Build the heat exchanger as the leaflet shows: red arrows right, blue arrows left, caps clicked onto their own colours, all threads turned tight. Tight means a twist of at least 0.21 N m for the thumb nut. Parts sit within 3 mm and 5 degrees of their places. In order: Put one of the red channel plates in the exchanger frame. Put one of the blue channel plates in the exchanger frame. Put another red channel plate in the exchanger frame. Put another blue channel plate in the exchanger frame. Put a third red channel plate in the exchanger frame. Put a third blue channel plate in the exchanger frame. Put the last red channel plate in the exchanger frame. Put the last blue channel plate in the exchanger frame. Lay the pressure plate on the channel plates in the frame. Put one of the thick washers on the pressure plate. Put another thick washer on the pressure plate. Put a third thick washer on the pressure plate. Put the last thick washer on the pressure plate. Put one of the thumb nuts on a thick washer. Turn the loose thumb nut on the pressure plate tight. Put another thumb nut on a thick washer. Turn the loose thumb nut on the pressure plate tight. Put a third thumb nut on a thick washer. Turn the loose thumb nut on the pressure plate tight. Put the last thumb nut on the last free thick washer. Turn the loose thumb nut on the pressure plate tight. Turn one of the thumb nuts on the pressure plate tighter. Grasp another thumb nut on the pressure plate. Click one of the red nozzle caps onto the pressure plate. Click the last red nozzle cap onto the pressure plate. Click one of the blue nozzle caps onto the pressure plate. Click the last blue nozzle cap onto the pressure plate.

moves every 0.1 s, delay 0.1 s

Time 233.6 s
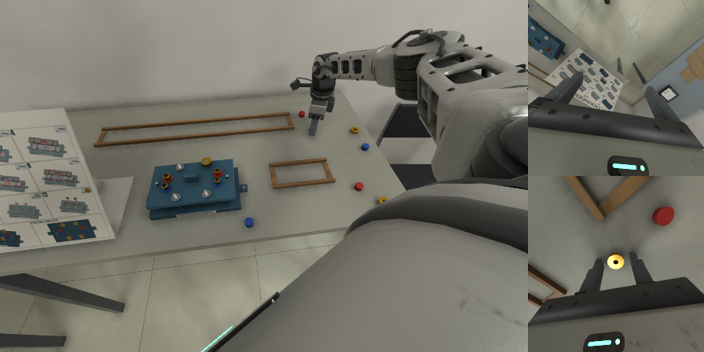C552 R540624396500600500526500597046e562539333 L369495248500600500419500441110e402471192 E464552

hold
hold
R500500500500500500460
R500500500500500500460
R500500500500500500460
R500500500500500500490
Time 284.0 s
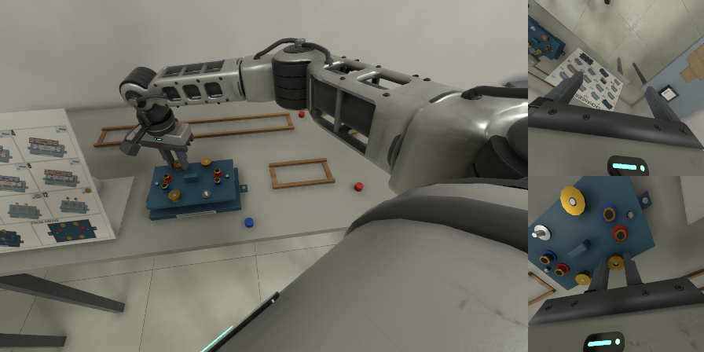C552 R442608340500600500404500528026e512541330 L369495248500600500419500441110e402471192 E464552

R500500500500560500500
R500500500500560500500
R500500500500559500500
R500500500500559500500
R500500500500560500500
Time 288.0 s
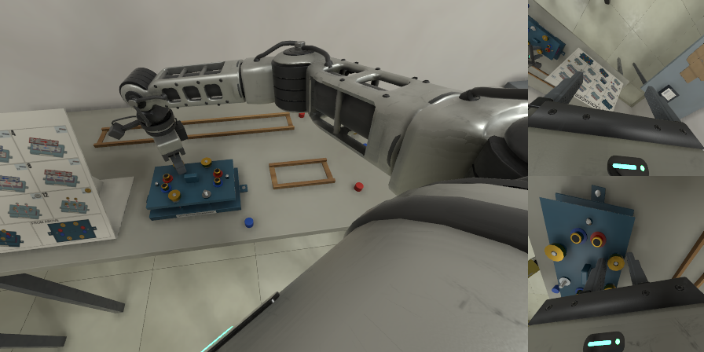C552 R442608340500600500439500579037e512542329 L369495248500600500419500441110e402471192 E464552

R500500500500441500500
R500500500500441500500
R500500500500441500500
R500500500500440500500
R500500500500448499463
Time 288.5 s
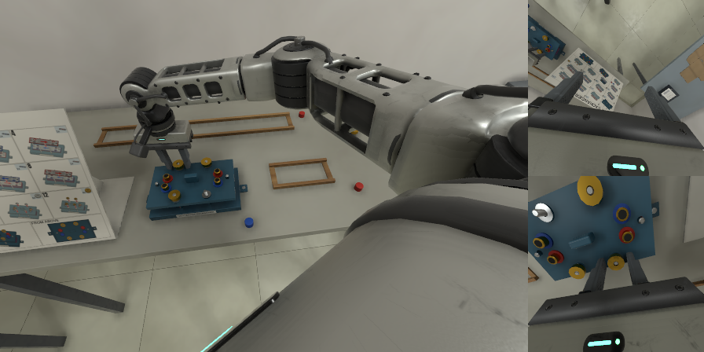C552 R442608340500600500402500482037e512541330 L369495248500600500419500441110e402471192 E464552

R500500500500489499500
R500500500500533500500
R500500500500555500500
R500500500500560500500
R500500500500560500500
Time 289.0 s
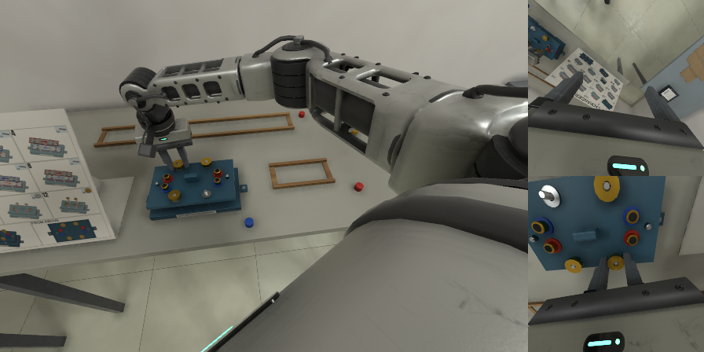C552 R442608340500600500401500484027e512541330 L369495248500600500419500441110e402471192 E464552

R500500500500559500500
R500500500500559500500
R500500500500560500500
R500500500500560500500
R500500500500559500500
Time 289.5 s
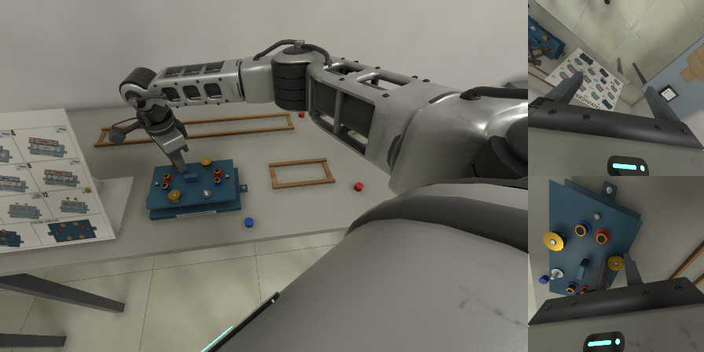C552 R442608340500600500441500581027e512542329 L369495248500600500419500441110e402471192 E464552

R500500500500559500500
R500500500500560500500
R500500500500560500500
R500500500500559500500
R500500500500559500500
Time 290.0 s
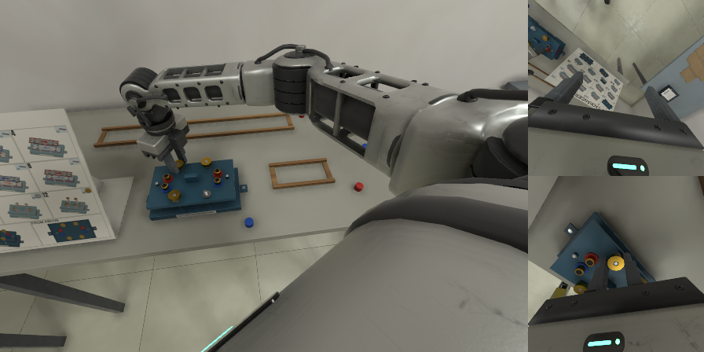C552 R442608340500600500545500589027e512544329 L369495248500600500419500441110e402471192 E464552

R500500500500559500500
R500500500500560500500
R500500500500560500500
R500500500500559500500e500507498
R500500500500559500500
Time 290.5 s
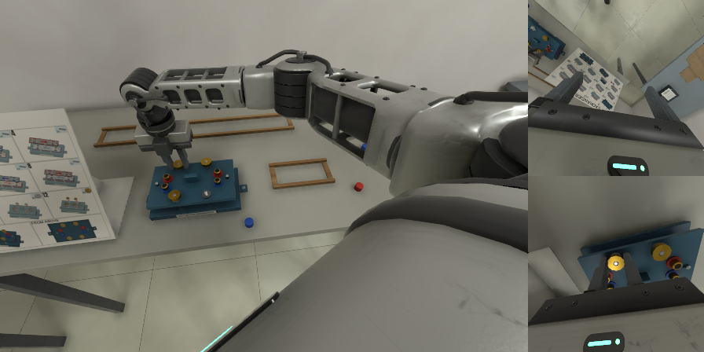C552 R442608340500600500600500501027e512546329 L369495248500600500419500441110e402471192 E464552

R500500500500559500500
R500500500500560500500
R500500500500560500500
R500500500500555500500
R500500500500535500500
